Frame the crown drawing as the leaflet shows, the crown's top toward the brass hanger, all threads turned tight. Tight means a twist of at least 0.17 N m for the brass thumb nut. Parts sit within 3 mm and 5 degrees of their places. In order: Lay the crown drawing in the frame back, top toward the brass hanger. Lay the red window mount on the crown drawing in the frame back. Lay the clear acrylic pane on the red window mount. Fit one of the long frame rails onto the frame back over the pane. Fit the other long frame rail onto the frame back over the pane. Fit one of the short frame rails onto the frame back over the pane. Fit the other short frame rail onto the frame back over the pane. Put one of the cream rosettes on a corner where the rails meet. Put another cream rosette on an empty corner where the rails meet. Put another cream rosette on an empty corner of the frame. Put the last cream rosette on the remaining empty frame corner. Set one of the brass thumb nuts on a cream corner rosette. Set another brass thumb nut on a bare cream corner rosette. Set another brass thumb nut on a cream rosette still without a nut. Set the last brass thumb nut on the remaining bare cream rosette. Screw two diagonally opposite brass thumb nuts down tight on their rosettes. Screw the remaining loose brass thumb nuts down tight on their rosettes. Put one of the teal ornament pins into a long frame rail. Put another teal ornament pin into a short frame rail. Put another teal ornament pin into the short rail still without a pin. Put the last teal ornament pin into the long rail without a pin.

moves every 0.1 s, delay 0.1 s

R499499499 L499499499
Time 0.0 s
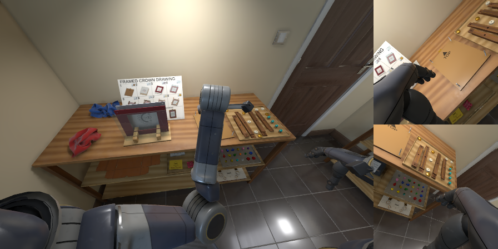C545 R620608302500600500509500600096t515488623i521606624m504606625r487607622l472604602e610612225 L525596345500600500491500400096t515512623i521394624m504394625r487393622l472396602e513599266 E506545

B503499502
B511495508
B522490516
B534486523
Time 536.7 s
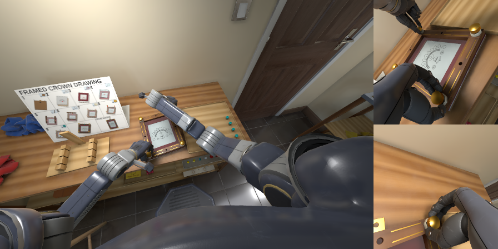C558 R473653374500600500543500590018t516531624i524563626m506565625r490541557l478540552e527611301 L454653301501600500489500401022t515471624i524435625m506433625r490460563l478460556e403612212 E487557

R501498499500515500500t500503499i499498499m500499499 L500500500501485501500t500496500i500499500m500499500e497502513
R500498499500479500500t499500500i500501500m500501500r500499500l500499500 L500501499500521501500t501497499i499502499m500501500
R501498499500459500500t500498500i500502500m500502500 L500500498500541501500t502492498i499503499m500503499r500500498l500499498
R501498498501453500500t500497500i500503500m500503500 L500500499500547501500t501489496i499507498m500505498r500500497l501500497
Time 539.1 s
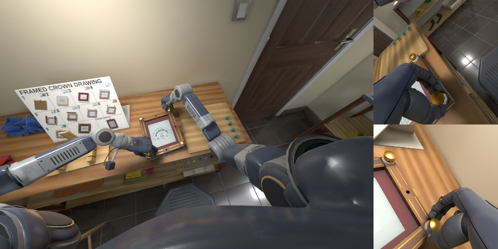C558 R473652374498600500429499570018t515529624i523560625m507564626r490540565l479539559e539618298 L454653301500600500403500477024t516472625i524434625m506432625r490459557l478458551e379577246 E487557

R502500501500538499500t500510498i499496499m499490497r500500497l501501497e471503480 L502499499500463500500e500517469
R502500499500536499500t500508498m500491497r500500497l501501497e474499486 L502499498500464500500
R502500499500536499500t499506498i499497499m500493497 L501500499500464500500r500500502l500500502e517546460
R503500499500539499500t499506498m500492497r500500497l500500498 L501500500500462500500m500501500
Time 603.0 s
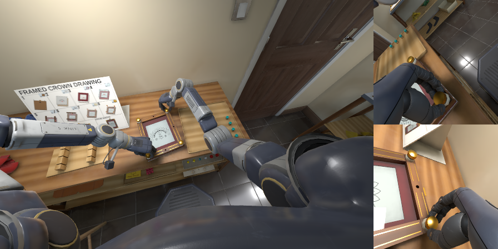C558 R470653375499600500406499533015t512531624i524561625m506559624r490543556l478542551e534613303 L454654301500600501400500492014t515470624i526439626m506443624r490459557l478459552e390541273 E487557

R501502499500522500500 L501502497499522500500e502513507
R501502499500514500500 L500502497499514501500m499509495r500499499
Rt510529489
Lt499471488m499508496
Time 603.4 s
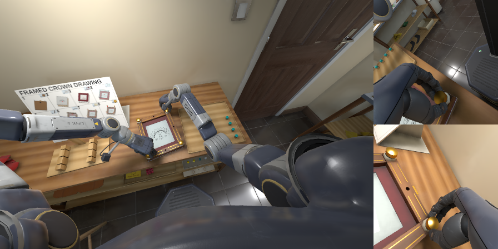C558 R470654374499600501419499558014t509531623i524561625m506560625r490543556l478542551e534617297 L454654301501600501402500519014t519470624i523438626m506445624r490458556l478458551e392545276 E487557

L500502497500501500500
hold
R501502499500502499500 L500502498500502500500t498471489i498520493
R501502499499510499500 L500502498500506500500e499508500
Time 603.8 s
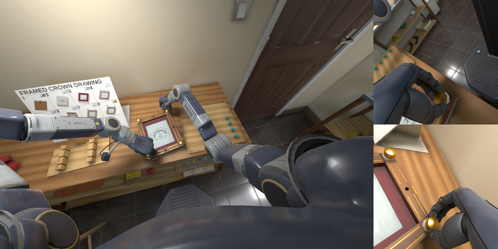C558 R470654374499600501419498559014t510531624i524561625m506560625r490543556l478542551e534617297 L454654301500600501402500520014t519470624i523437626m505445624r490457556l478458551e392545276 E487557

R501502499499517500500t510529489 L500502498500510500500e498513500
R501502499500513500500 L500502497500508500500t496471488i498520492m501507497e497512499
R501502499500506499500 L500502498500504501500
Rt511529488 Le499505500
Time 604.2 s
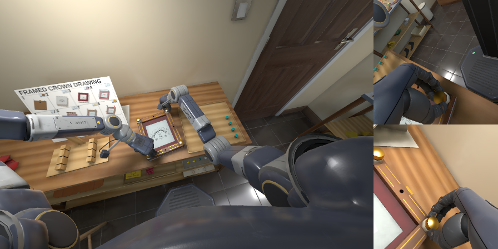C558 R470654375499600500430499571015t511531624i524561625m506560625r490543556l478542551e533618295 L454654301501600501405501530014t519470624i524437626m505445624r490457556l478458551e391547276 E487557

L500502497
R500502499500500500500 Lt495472488m500506497
hold
Rt507523492i498488495m499492496 L500502497499500500500
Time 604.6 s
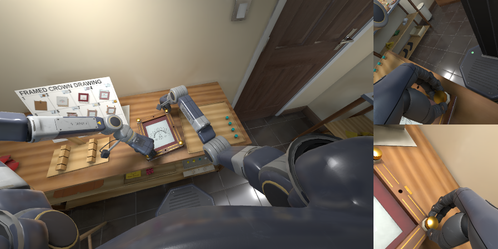C558 R470654375499600500431499572015t512530624i524561625m506559625r490543556l478542551e533618295 L454654301500600501405500530014t519470624i525438626m506445624r490457556l478458551e390549275 E487557

R500500498t502508498i499496499m500497499 L500502497499494500500t494471488
R500498497t500499500i500501500m500501500 L500501497500489500500
R500498498t500498500i500502500m500502500 L500501497500492500500
Rt500497500i500503500m500503500
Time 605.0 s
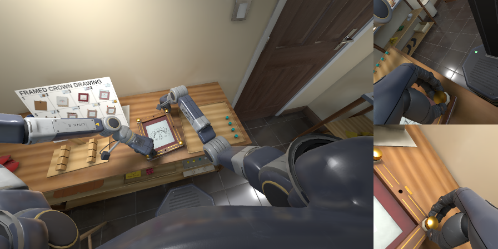C558 R470654374499600500431499572017t512529624i524562626m506561625r490543556l478542551e533619294 L454654301500600501402500522014t516470624i526438626m506444624r490457556l478458551e389548274 E487557

Rt501496500i500504500m500503500
Rt503501500i500495500m500501500r501497510l501497509
Rt503501500
Rt502501500m500500501r500498509l501498507
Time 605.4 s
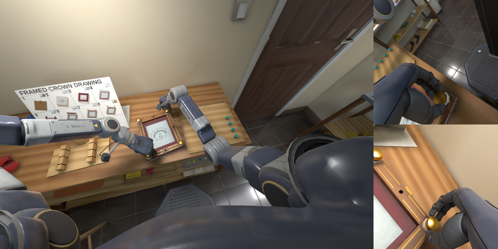C558 R470654374499600500431499572024t512526624i524566626m506564625r490543556l478542551e533618294 L454654301501600501402500519014t515470624i526438626m506444624r490457556l478458551e389548273 E487557

R501499499t501504500i499497499m500499500
Rt502512497i498494497m500495498r500500499l500500498
Rt502514496i498493497m500494497r500500497l501500497 Lt504475491i495521492
Rt501513497 Lt513479492i496517494m499510495
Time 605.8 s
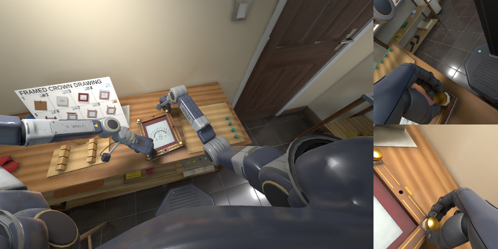C558 R470654374499600500431499572020t514528624i524562626m506563625r490540566l479539559e533619294 L454654301501600501402501519009t507466622i526438626m506445624r490457556l478458551e389548273 E487557

Rt501516496i499490497m500494498r500500497l501501497 Lt513485495
Rt500519495i498488497m500494498r500500497 Li498508497m499511495
Rt501522493i498487496m499492497l500500498 Li498507497m500513494
Rt501525491i497486495m499492496r500500497l500500498 Lt510488495i498508497
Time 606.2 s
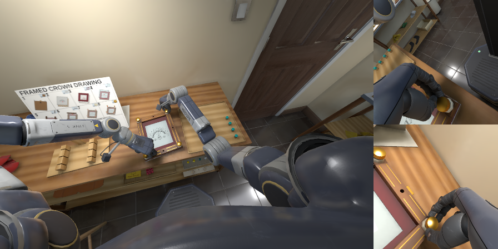C558 R470654374500600500431500572017t516529624i524561625m506560624r490540562l479540555e533619294 L454655301501600501402501520000t507451618i523450622m505445624r490457556l478458551e389548274 E487557

Rt501528489i497485494m499491496l500500498 Lm500515493
Rt501529489m500491496r500501497l500501498 Lt509488495i498508497
R501501501i498484494l500501498 L498501499t509488495i498508497m498516492
R501503501 Lt508488495i498509497m496517492
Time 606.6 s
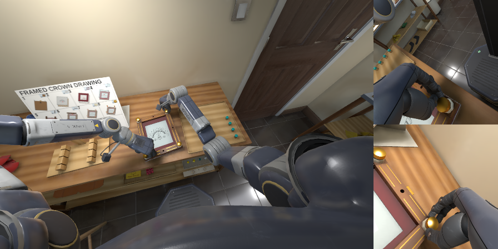C558 R470654374500600500431500572016t516529624i523561626m505560624r490540559l479540553e533619294 L454654301501600501402501520000t509450618i522451623m508444626r490457556l478458551e389548274 E487557

Rr500501499 Lt508488495
Lt508487494i499509496m495518491
Ri496485494r499501499l500501499 Lt508486494i499510496
hold
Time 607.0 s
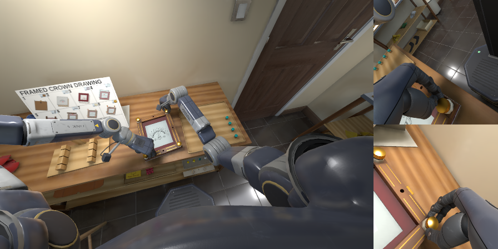C558 R469654374499600500431499572016t516529624i525560626m506560624r490541557l478541552e533619295 L454654301501600500402501520000t510450619i521452623m509444627r490457556l478458551e389548274 E487557

R500502501500502500500 Lm500518491
R501502501500510500500t500529488r500501499 Lt508486493m501518490
R501502501500518500500 Lm501519490
R501502501500522500500 Lt507485493
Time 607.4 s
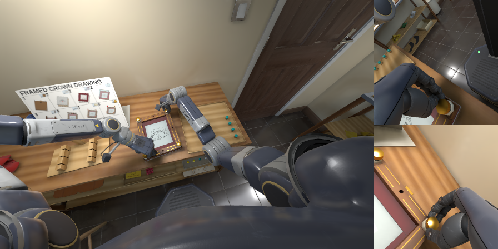C558 R469654374499600500435499576016t515529624i524560625m506560624r490542556l478542551e532619294 L454655301501600500402500520000t510449619i523455623m505445627r490457556l478458551e389549274 E487557

R501502502500522500500
R502502502501514500500
Rt508529489i497488496r500501500 Li497508496
Lt507484492m499520489
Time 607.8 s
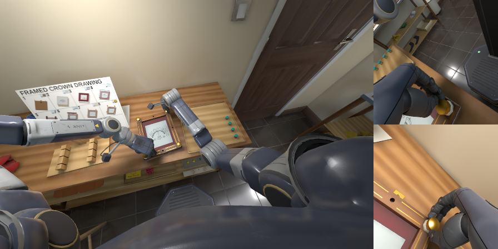C558 R469654374499600500457500591015t509529623i524558625m506560624r490543556l478542551e530620292 L454655301501600500402501520000t511449619i523455623m506445627r490457556l478458551e389549274 E487557

hold
Lt506490496i498505498m499516492r500499498l500499499
Rt510529489i498488495 Lt505499499i499501499m500512494l500499498
R501500500500500500500 L501500500500500500500t505507502i500498501m501507497r500499498
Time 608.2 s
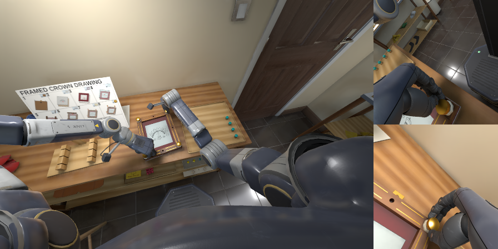C558 R469654374499600501459499591015t510529624i524559625m506560624r490543556l478542551e530620292 L454655301501600500402501520000t511450620i522455623m505445627r490457555l478458551e389549274 E487557

Lt505508502i501497501m502506497r500500501l500501501
Lm500505498r500501503l501502503
Lr500502504l501502504
Lt504507503r500501504
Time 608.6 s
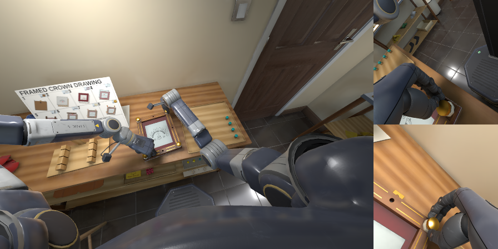C558 R469654374499600500458499591015t511529624i524559625m506561624r490543556l478542551e530620291 L455655301501600500402501520000t512452620i522454624m506445627r490457555l478458550e389549274 E487557

Rt510529488m499489495 L498496500t504504502i501499501m500506497r500501503l501501503
L498489500t505496498i500502499m499510494
L499484499t504501500i501500500m499507496r500499498l500499498
L501485499t504499500i500501500m500508496r500499497l500499498
